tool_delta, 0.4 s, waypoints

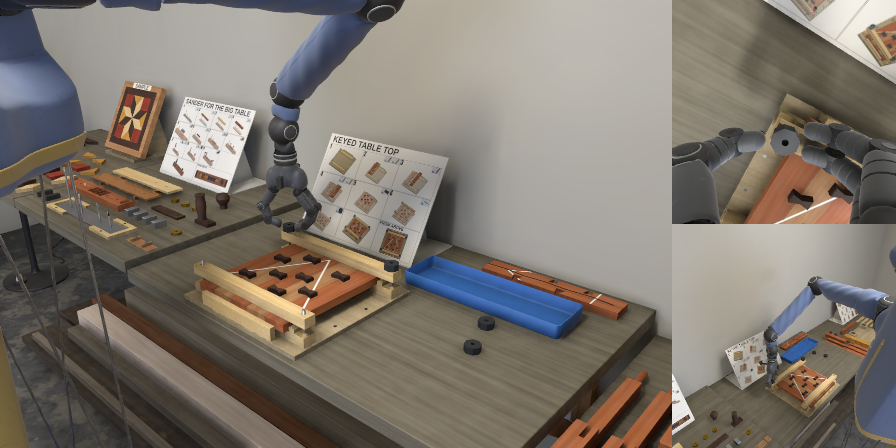R -138 634 1566, 0 100 1, 94 0 -33, 43, tips 0 -33 159, 15 32 160, -15 32 160. Base. Camera 724, -1 37 93, 100 2 0

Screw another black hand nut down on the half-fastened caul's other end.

R498501500501500440489t500506498i500494499m500494499
